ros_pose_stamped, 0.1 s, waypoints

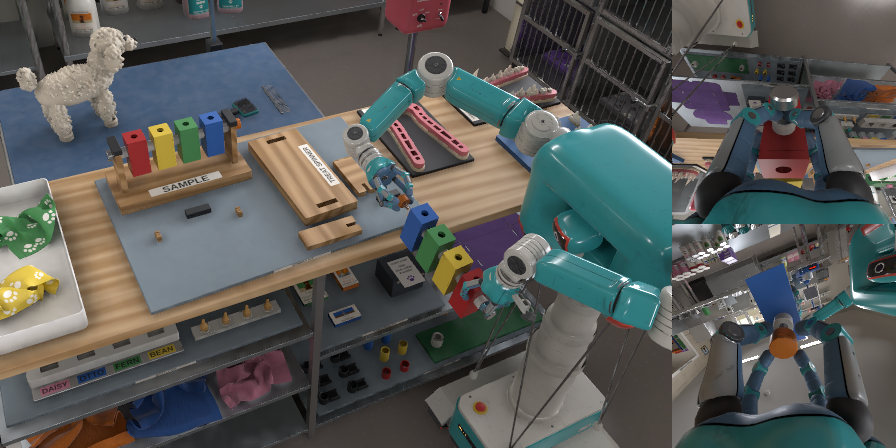R 448 -270 178, -7 98 -16, -45 11 89, 37, tips 0 -25 123, 25 0 124, 0 26 123, -25 0 123. L 425 52 133, 3 -29 -96, 65 73 -20, 36, tips 0 9 121, 10 0 123, 0 -40 123, -39 0 122. Base. Camera 1200 731 1256, -36 -63 -69, -89 45 6
right_pose: {position: {x: 0.4484, y: -0.2698, z: 0.1784}, orientation: {x: -0.201, y: 0.736, z: 0.635, w: 0.122}}
right_gripper: {position: 0.0370}
right_thumb: {thumb_x: 0.0000, thumb_y: -0.0249, thumb_z: 0.1227}
right_index: {index_x: 0.0254, index_y: 0.0000, index_z: 0.1238}
right_middle: {middle_x: 0.0000, middle_y: 0.0256, middle_z: 0.1232}
right_ring: {ring_x: -0.0254, ring_y: 0.0000, ring_z: 0.1235}
left_pose: {position: {x: 0.4252, y: 0.0520, z: 0.1329}, orientation: {x: 0.342, y: 0.928, z: -0.134, w: 0.064}}
left_gripper: {position: 0.0360}
left_thumb: {thumb_x: 0.0000, thumb_y: 0.0094, thumb_z: 0.1213}
left_index: {index_x: 0.0101, index_y: 0.0000, index_z: 0.1225}
left_middle: {middle_x: 0.0000, middle_y: -0.0400, middle_z: 0.1225}
left_ring: {ring_x: -0.0395, ring_y: 0.0000, ring_z: 0.1223}
base: {forward: 0.0000, left: 0.0000, turn_left: 0.000}

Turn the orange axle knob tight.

right_pose: {position: {x: 0.4477, y: -0.2697, z: 0.1787}, orientation: {x: -0.200, y: 0.736, z: 0.635, w: 0.121}}
right_gripper: {position: 0.0309}
right_thumb: {thumb_x: 0.0000, thumb_y: -0.0209, thumb_z: 0.1237}
right_index: {index_x: 0.0184, index_y: 0.0000, index_z: 0.1238}
right_middle: {middle_x: 0.0000, middle_y: 0.0205, middle_z: 0.1232}
right_ring: {ring_x: -0.0194, ring_y: 0.0000, ring_z: 0.1235}
left_pose: {position: {x: 0.4256, y: 0.0519, z: 0.1347}, orientation: {x: 0.338, y: 0.928, z: -0.141, w: 0.066}}
left_gripper: {position: 0.0212}
left_thumb: {thumb_x: 0.0020, thumb_y: -0.0125, thumb_z: 0.1063}
left_index: {index_x: -0.0269, index_y: 0.0080, index_z: 0.0890}
left_middle: {middle_x: 0.0080, middle_y: 0.0029, middle_z: 0.0995}
left_ring: {ring_x: 0.0035, ring_y: 0.0040, ring_z: 0.0993}
base: {forward: -0.0003, left: 0.0000, turn_left: 0.000}
